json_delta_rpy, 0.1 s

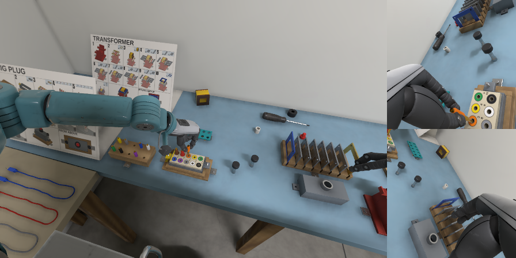R 384 -335 194, 0 -1 -100, 87 50 0, 96, tips 15 -12 123, 21 106 124, 4 106 125. L 455 128 97, 0 0 -100, -76 65 0, 0, tips 15 -36 125, 16 -57 127, 6 -44 66. Base. Head 15 48. Camera 120 20 577, 65 17 -74, 26 -97 0

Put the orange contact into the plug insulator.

{"left": {"position": {"x": 0.3, "y": -0.6, "z": -4.2}}}
